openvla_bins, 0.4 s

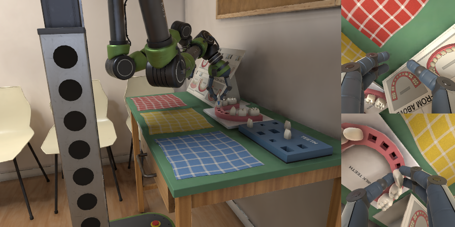R 204 -72 1127, 4 95 30, -94 -7 33, 7, tips 0 -13 145, 12 10 146, -12 12 146. L 94 -193 1352, 3 95 30, 55 -27 79, 28, tips 0 23 145, 12 -22 146, -12 -22 147. Base. Camera 1147, -4 -95 -30

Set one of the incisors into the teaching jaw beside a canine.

128 130 129 128 130 129 0 128 128 128 128 128 128 128 128 128 128 128 128 128 128 128 58 128 128 128 128 128 128 128 128 128 128 128 128
